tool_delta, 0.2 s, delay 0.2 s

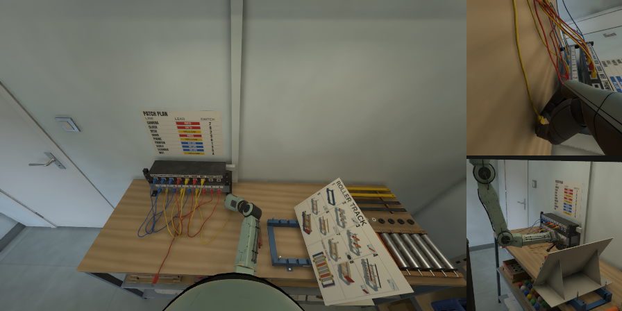R 13 884 565, 20 74 65, -96 0 30, 6, tips 20 39 149, 21 75 151, 8 53 89, -14 48 80. Base. Head 0 41. Camera 902, 0 66 75, 100 0 0

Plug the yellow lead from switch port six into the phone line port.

R501499501500501500495t501513496i503482495m500500500r500500498 B500500500
